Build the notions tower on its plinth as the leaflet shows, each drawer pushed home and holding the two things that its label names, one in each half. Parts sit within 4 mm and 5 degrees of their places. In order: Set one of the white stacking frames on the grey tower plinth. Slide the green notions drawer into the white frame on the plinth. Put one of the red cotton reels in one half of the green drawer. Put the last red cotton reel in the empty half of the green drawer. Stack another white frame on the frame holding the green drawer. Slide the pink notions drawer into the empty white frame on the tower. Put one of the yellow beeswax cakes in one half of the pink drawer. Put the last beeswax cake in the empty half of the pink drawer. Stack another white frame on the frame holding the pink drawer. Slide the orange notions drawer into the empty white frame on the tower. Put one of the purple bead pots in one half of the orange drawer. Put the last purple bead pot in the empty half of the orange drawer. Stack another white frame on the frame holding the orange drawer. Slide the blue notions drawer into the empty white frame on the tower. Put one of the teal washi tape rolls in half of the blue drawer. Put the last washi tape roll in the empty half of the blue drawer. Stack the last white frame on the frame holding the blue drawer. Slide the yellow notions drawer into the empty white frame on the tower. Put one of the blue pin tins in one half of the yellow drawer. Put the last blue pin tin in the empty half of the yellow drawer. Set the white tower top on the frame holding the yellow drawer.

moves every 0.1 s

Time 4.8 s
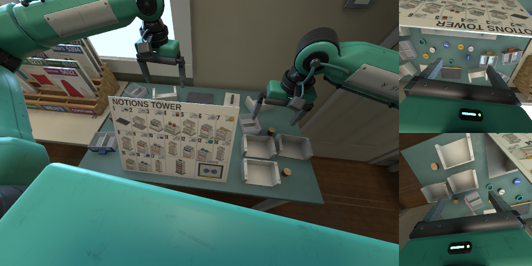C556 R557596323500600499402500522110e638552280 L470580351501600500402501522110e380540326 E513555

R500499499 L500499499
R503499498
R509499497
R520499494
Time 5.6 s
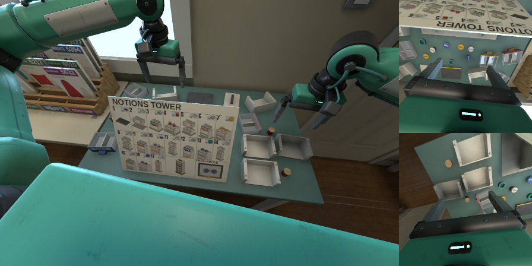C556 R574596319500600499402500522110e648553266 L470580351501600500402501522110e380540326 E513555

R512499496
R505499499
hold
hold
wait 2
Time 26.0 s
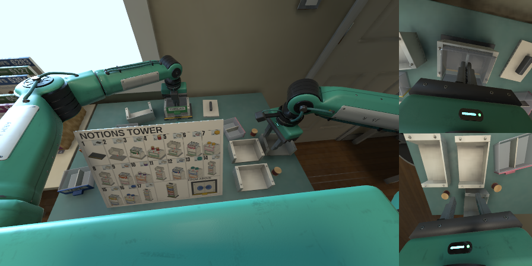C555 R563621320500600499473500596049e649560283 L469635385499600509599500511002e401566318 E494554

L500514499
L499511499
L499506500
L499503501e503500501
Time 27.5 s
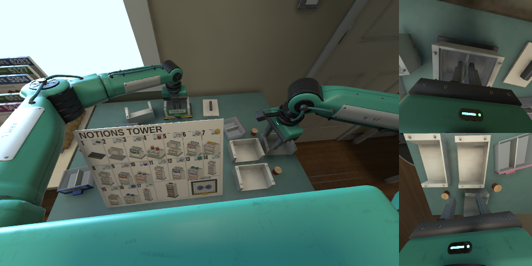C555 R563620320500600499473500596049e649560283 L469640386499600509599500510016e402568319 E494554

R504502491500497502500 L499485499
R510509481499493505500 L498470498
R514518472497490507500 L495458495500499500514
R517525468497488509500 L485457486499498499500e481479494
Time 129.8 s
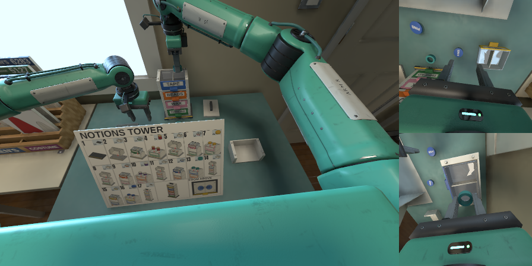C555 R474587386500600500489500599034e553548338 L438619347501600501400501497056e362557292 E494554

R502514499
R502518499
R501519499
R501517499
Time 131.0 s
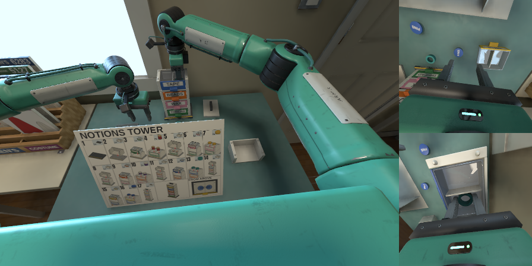C555 R474602386500600500489500599036e554556339 L438619348501600501400501497056e362557292 E494554

hold
hold
hold
hold
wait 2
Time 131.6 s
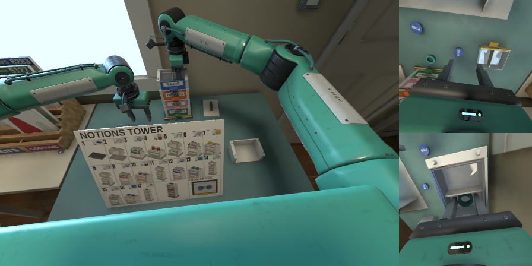C555 R475602386499600500489500599040e555557339 L438619347501600501400501497056e362557292 E494554

R501492499 L504499501
R502484499 L509499503502500500500
R503469497 L521501508506501501500
R507457494500498500490 L532506514510501501500
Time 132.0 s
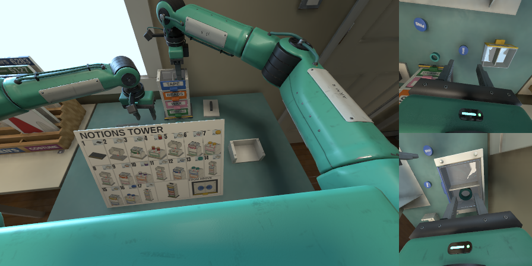C555 R475592386499600500488500599040e555553338 L445620350500600507400500498056e365558295 E494554

R518457487500494500500 L542516519512501500500
R530465478500489500500 L547525521514501500500e533512527
R542478470500482500500e550482495 L546531520513501501500
R550489463500476500500e559485492 L540531518512500500500
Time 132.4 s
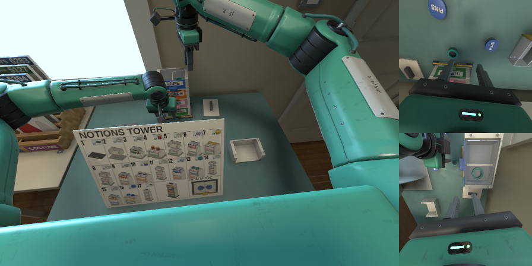C555 R490579376499600501467499594030e569544337 L464631359500597525400500499056e378562306 E494554

R554495460500472499500e562495488 L531526513509500500500
R553501460499469499500e561495483 L521519509506501500500
R553507460499467499500e559500480 L512511505
R553515460499466499500e557513478 L505504501502500500500
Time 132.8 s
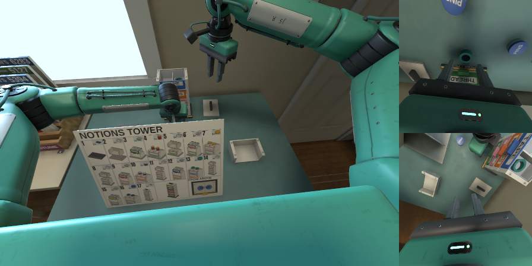C555 R513581359500600501427499569030e597542330 L472639363500595532400500500056e386568311 E494554

R551527461499468500500e555521475 L501500500
R549539463499470500500 L500500500
R547546465499472499500
R545549466499474499500
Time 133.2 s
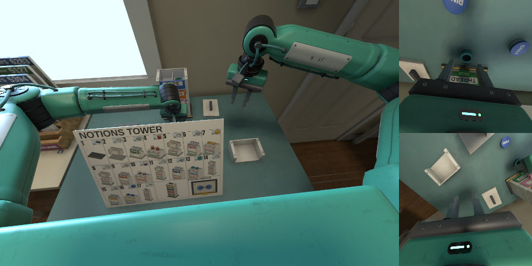C555 R532595346499600501406499535030e621552318 L472639364500594533400500500056e386568311 E494554

R544549467499476499500
R543548467500478499500
R540546469500482500500
R537543472500485500500
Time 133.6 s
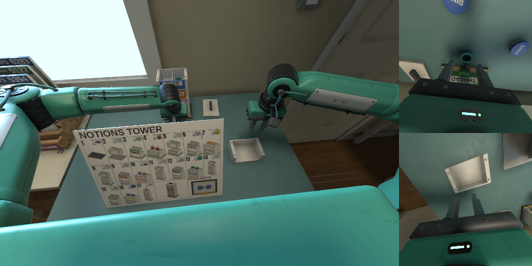C555 R553619330499600500400499500030e639562299 L472639364500594533400500500056e386568312 E494554

R529533478500488499500
R519523484499492499500
R509513492500496500500
R504505496500498500500
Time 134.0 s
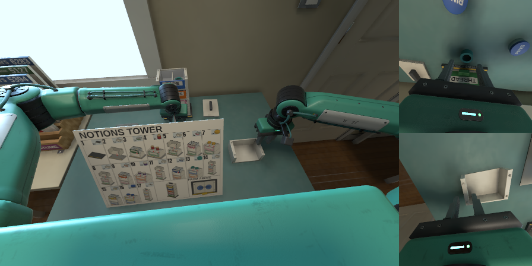C555 R561629325500600500401500489030e646565288 L471639364500594533400500500056e386568312 E494554

hold
R499499499
hold
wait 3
L499499499
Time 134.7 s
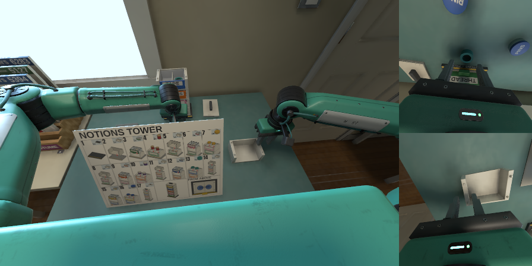C555 R561629325500600500401500489030e646565288 L472639364500594533400500500056e386568312 E494554

R497499500 L498499499
hold
hold
hold
L499502498
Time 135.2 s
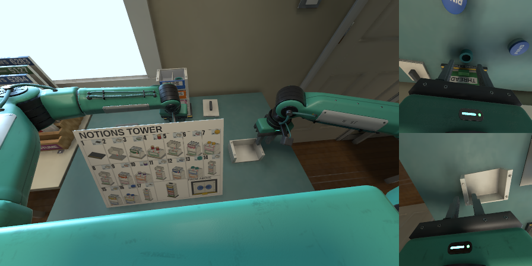C555 R561629325500600500401500489030e646565288 L471639364500594533400500500056e386568311 E494554

L499506498500500499500
L499510498
L499513498
L499513499501499500500
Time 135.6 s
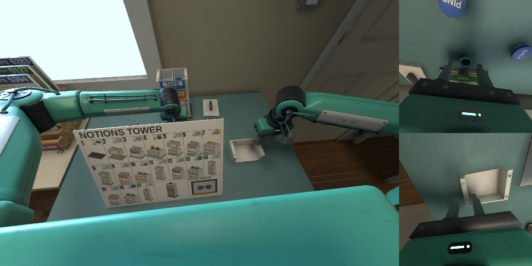C555 R561629325500600500401500489030e646565288 L471643363501594533400501500056e386571311 E494554

L499510499
L500507498
L500503499
hold
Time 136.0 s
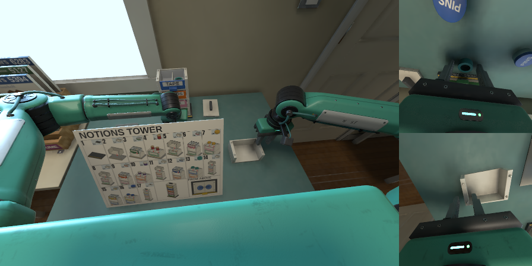C555 R561629325500600500401500489030e646565288 L471647363500594533400501499056e386573311 E494554

L499499499
L499499499500501500475
hold
hold
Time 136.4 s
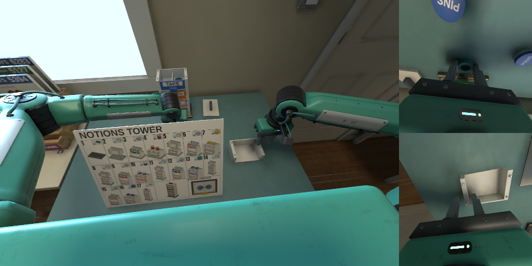C555 R561629325500600500401500489030e646565288 L471647363501594533400501500035e386573311 E494554

hold
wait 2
L499494499
L500486499
L500470499
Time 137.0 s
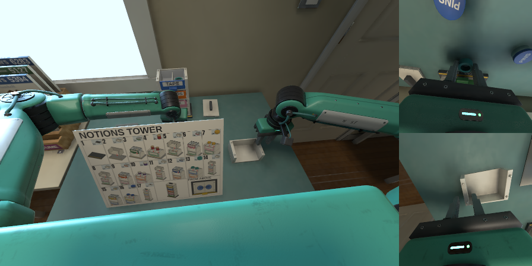C555 R561629325500600500401500489030e646565288 L471644363501594534400501500034e386572311 E494554

L499456499
L499447499e497473501
L500444498500499500500e497468501
L500443493500497500500e499469500
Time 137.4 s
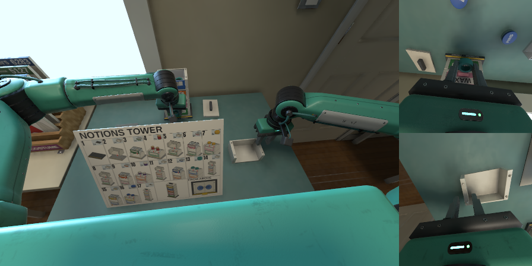C555 R561629325500600500401500489030e646565288 L471622363501594534400501499034e384560311 E494554

L500443487500494500500e499471499
L498443487500485500500e504471501
L496445491500475500500e509471503
L494446505500465500500e519470507
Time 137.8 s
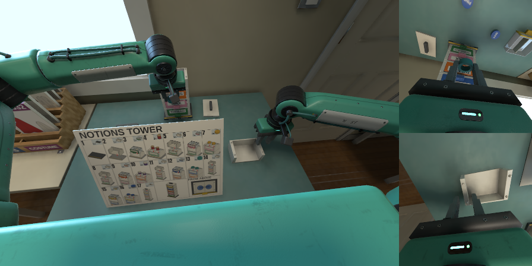C555 R561629325500600500401500489030e646565288 L471598359493594533403501477034e385547311 E494554

L491451518500458500500e525473509
L490463526500455500500e530476510
L490475529500455500500e532473508
L491488529501455501500e534471506
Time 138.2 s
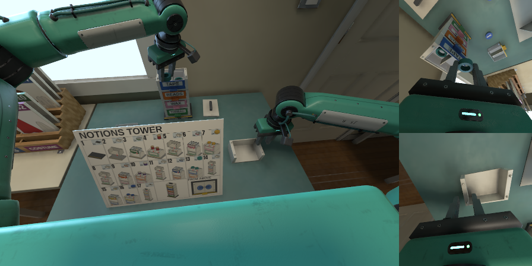C555 R561629325500600500401500489030e646565288 L467581369474595520438500421034e397534315 E494554

L491496528501457501500e535482508
L492503525501461500500e531499510
R499499499 L494508522501467500500e528504509
L495509518501476500500e524500506
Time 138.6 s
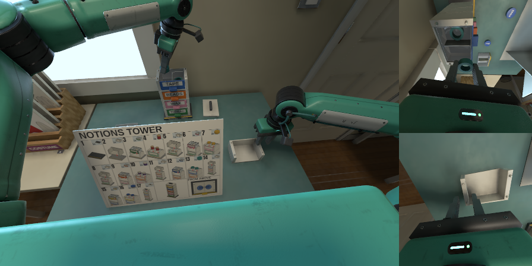C555 R560629325500600500401500489030e646565288 L463582381467594502494500400034e411530318 E494554

L497506513501484500500e519502505
L498503507501491500500e512505504
L498502504e507503502
hold
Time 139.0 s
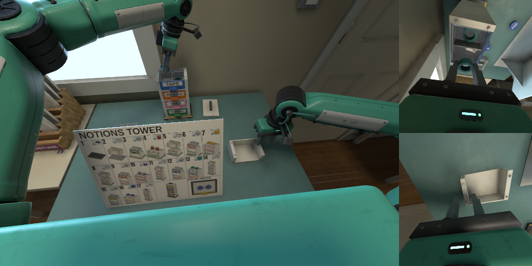C555 R560629325500600500401500489030e646565288 L463584386467594497511501401034e416531319 E494554

hold
hold
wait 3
L499502499
L499505498
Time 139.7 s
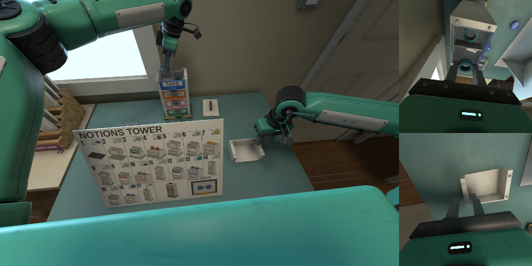C555 R560629325500600500401500489030e646565288 L463584386467594498510501401034e416531319 E494554

L498509498500500499500
R499500499 L498512499
R499504499 L498516499
R500510499 L499519498
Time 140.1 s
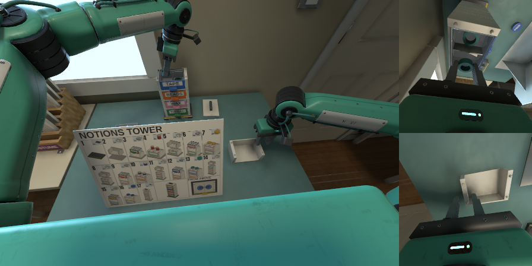C555 R560630325500600500401500489030e646565288 L462590386467594498510501401034e415534320 E494554

R500517499 L499518498
R500522499500500499500 L499516499
R499522499 L499514499
R499518499 L499510499
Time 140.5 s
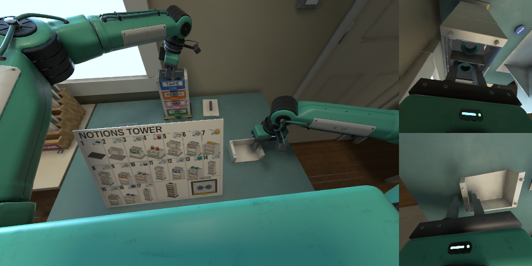C555 R561639325500600499401500489030e645569289 L462598386467594497510501401034e414538321 E494554

R499511500 L499506499
R499505499 L499503498
R500501499
R500500499
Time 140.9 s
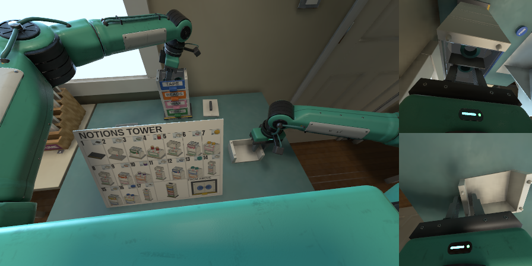C555 R561643325500600500401500489030e645570289 L462600386467594497510501401034e414539321 E494554

hold
hold
R499499499500500500477 L500500499500500500510
L500500499500500500506
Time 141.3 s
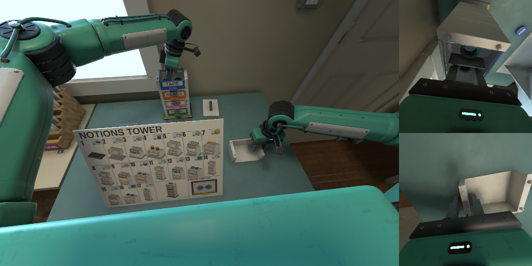C555 R561643325500600500401500489030e645570289 L462600386467594497510501401034e414539321 E494554

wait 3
R499499499500500500495
hold
hold
R499493500 L499493499
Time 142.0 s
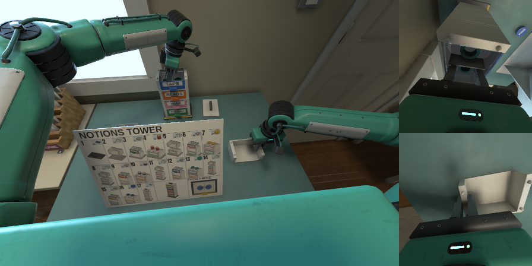C555 R561643325500600500401500489012e645570289 L463600386467594497510501401040e414539321 E494554

R497485501 L499484499e502492498
R489470507 L498470498e503484497
R479456515 L497459498500501499482e502480496
R469449523 L489459498500506498500
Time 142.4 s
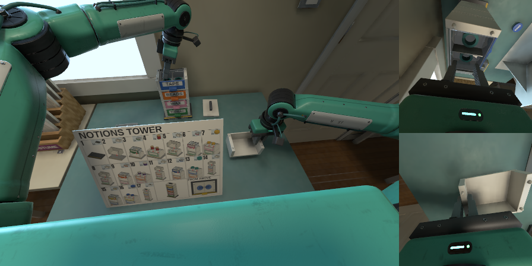C555 R556631329500600500401500489012e642567294 L462589386468595498510501400039e414533320 E494554

R462449529 L478470496500512497500
R458450532e464485544 L463494493500522495500
R458451532e462482541 L452517490499531493500
R458452532e460479538 L448535485498535492500
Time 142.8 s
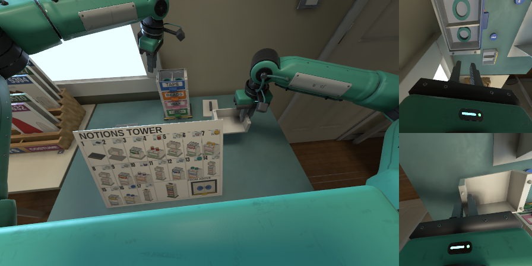C555 R539609342501600499401500488012e626561313 L448585383475597507477501403022e395531313 E494554

R458452531 L452544480497536493500
R458452532 L456547474496537494500e444530470
R458454533 L460548469494537494500e450527467
R456460535 L464549463493536494500e456528466
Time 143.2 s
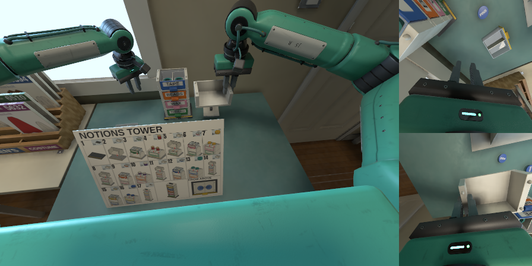C555 R520588357501600499401501489012e607550327 L428606373490599511429501430022e369543298 E494554

R454468536e446474521 L468548459493535495500e462527467
R452479538e444474517 L472545457494533496500e468523468
R452489539e441484515 L476540459494529498500
R453497539e440494512 L483530467495522499500
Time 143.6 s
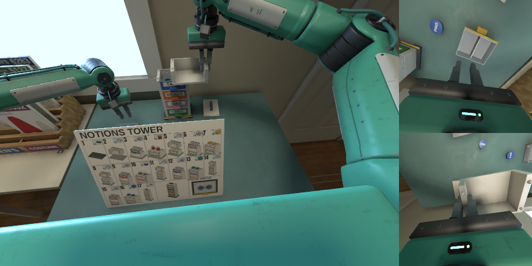C555 R502579372501600498401501489012e582540335 L417624357500600505405501468022e355553284 E494554

R456500539502500501500 L489520477496515499500
R461500535 L495511487497509500500
R467500528 L499503494499504500500
R476500521
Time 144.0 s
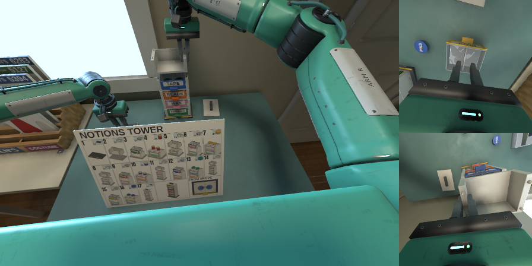C555 R482578387501600499401500489012e557538337 L412632348501600500401501488022e352555279 E494554

R485500514
R493500508
R498500503 L501499500
hold
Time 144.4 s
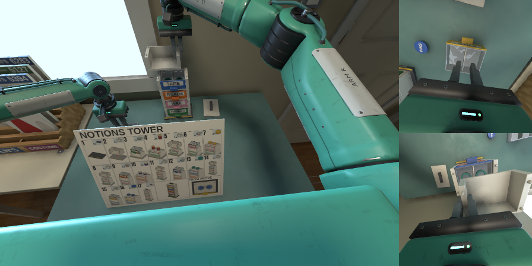C555 R475578393500600500401500489012e548538336 L412632348501600500401501488022e352556279 E494554

hold
hold
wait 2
R503499499 L502498499
R504499498
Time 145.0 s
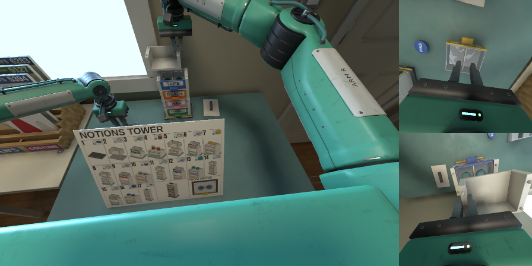C555 R476579393500600500401500489012e549538336 L413632348501600500401501488022e352556279 E494554

R503499498 L502499499
hold
L501499499
hold
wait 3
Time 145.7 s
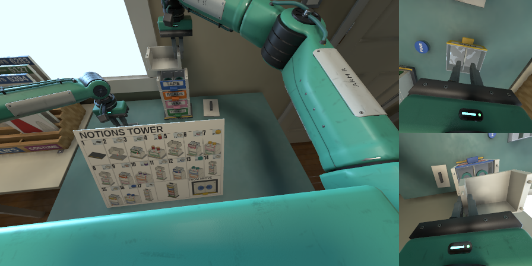C555 R476579393500600500401500489012e549538336 L413632348501600500401501488022e352556279 E494554

R503499497
R506500495
R510501492
R512502490
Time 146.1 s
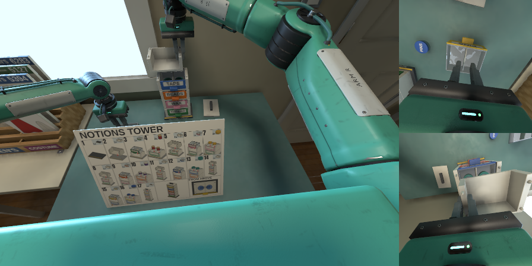C555 R478579391500600500401500489012e553539337 L413632348501600500401501488022e352556279 E494554

R512504490
R510506490499500500500 L501500499
R507506492 L501504500
R505505495 L501510500
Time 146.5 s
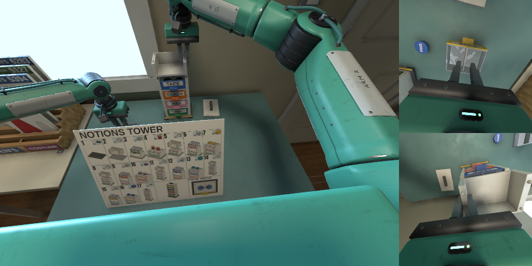C555 R482582388501600500401501489012e559540337 L413633348501600500401501488022e352556280 E494554

R503504497 L502517500
R502503499 L502521500501500500500
R501504499 L502520499
R501504499 L501517499
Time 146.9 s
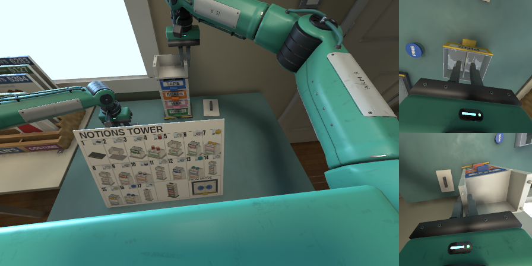C555 R483584388501600499401501489012e560542337 L413642348501600500401502488022e353560281 E494554

R501503499 L501511499
R501502499 L501505499
R501501499
L501500499
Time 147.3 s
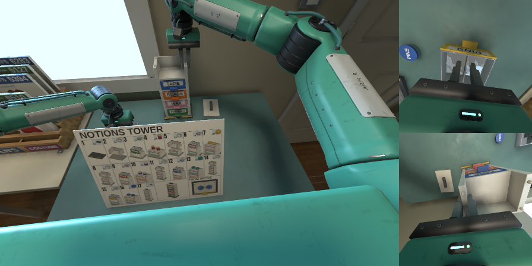C555 R482586388500600499401500489012e561542338 L413645349501600501401502488022e353562281 E494554

hold
hold
R501499499
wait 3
R501499499500500500514 L500498500500499500477
